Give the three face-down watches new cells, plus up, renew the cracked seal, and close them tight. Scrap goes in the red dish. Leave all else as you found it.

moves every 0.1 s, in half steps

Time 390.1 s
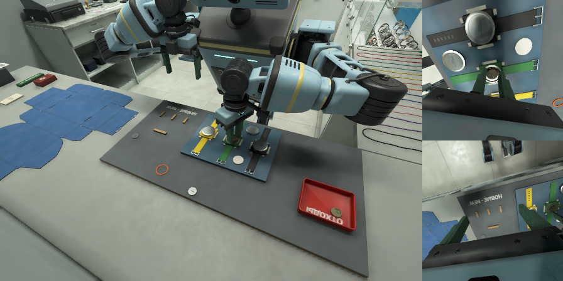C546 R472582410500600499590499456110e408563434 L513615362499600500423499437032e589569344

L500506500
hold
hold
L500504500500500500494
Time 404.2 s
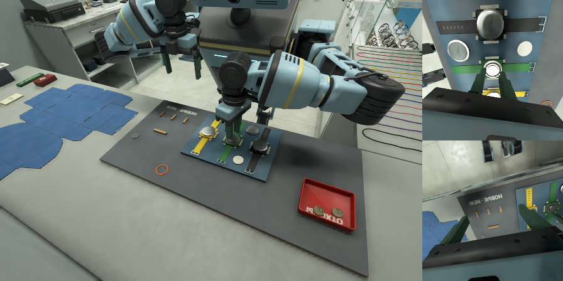C546 R472582410500600499590499456110e408563434 L512610363499600500434499425029e587568344

hold
hold
L500500500500502500516
L500498500500504500500
L500498500500504500500
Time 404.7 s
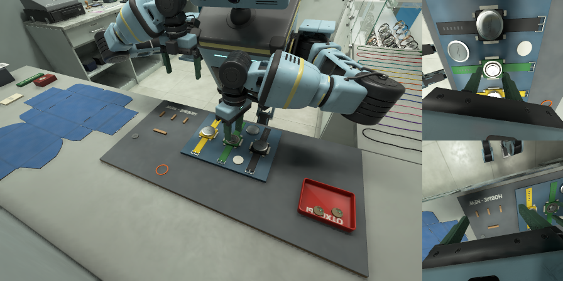C546 R472582410500600499590499456110e408563434 L512610363499600500433499426045e587568344

hold
hold
L500512500
L500524500
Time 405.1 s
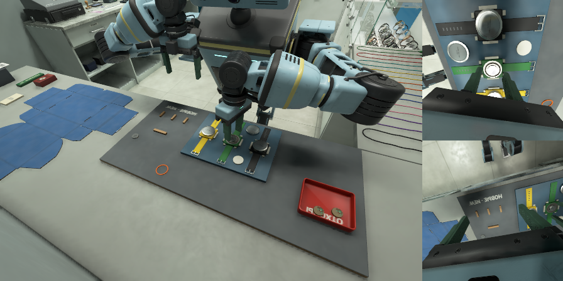C546 R472582410500600499590499456110e408563434 L512611363499600500432499426045e587569344

L500524500
L500518500
L500512500e504498500
L500508500
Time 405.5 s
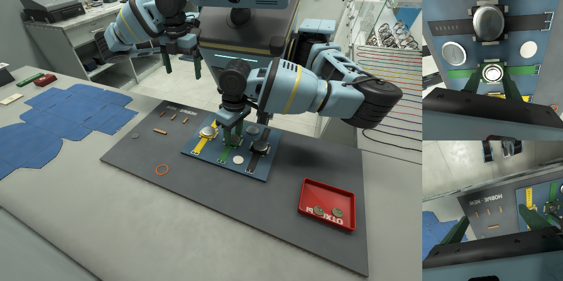C546 R472582410500600499590499456110e408563434 L512615363499600500433499426045e587570344

hold
hold
hold
L500502500500500500497
hold
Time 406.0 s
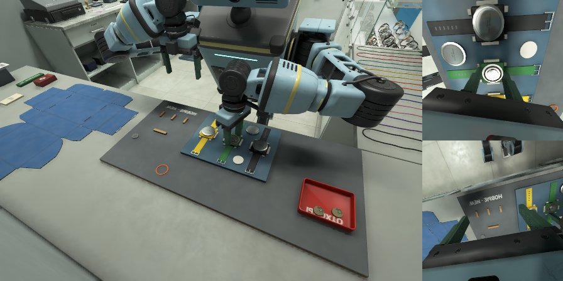C546 R472582410500600500590499456110e408563434 L512615363499600500433499426042e587570344

L500504500500500500497
hold
L500502500500500500497
hold
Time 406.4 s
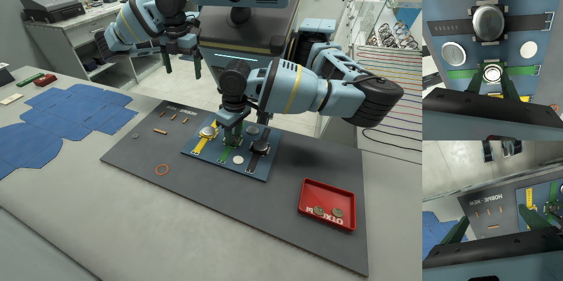C546 R472582410500600499590499456110e408563434 L512615363499600500432499426038e587570344

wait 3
L500498500
L500492500
L500488500
L500486500
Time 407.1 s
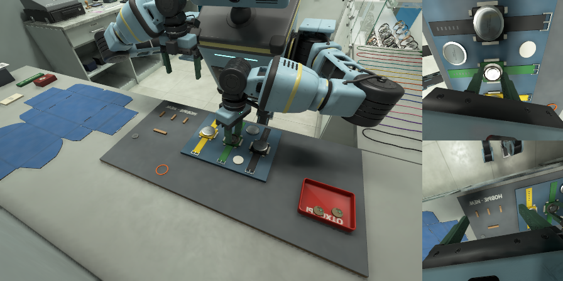C546 R472582410500600500590499456110e408563434 L512614363499600500433499426038e587569344

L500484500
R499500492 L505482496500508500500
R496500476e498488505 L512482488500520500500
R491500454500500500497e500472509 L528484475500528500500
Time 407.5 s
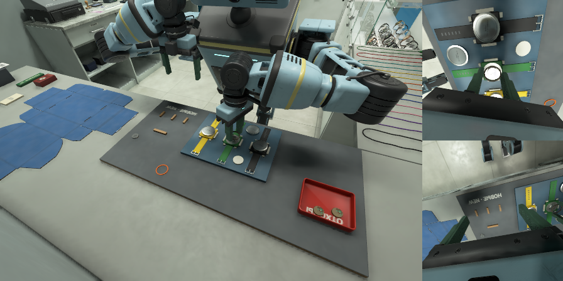C546 R472582408500600500590499456110e408562434 L513610362499600500427499431038e589568344

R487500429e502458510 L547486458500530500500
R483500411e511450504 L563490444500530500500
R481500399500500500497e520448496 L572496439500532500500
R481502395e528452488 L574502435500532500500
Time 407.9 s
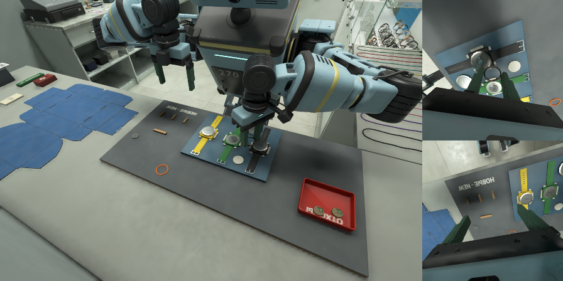C546 R468582389500600500590500456104e410552434 L526608350499600500413499450038e603569346

R480502393498500501497e534462479 L574502433500530500500
R480512398e537488464 L574500435500530500500
R481528401497500499497e534514457 L574500435499532498500
R482548408e533526455 L574500433499532498500
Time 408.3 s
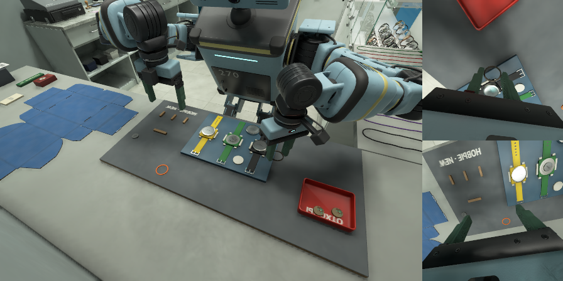C546 R463585367501600500590500456098e418548427 L542608335499600500404499472038e617570350

R484564418498500501497 L574500433500532500500
R486574423 L574500435500532500500
R488578427498500501497 L575500437500530500500
R488578431 L572502439500530500500
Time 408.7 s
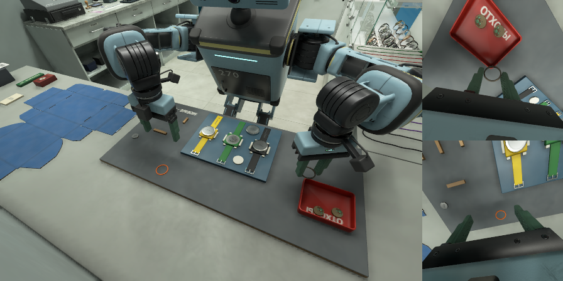C546 R460600350500600500590500456092e425556418 L559608320499600500400499496038e627572354

R489574435498500501497 L566506441497532499500
R491562445 L554508453497532499500
R494544461498498501497 L536510467500532500500
R497526477 L521510482500524500500e506496504
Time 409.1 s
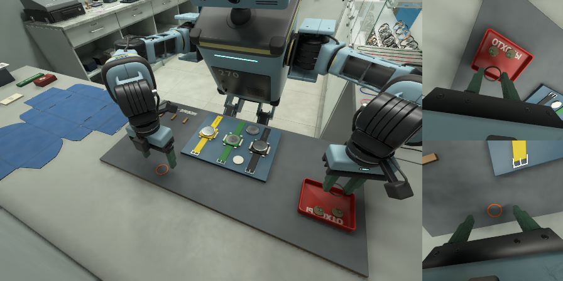C546 R457613338500600500590500456086e433564411 L570610310499600500402499520038e630573356

R500510491498500501497 L508504494
L502500499
R500500500500500500497
hold
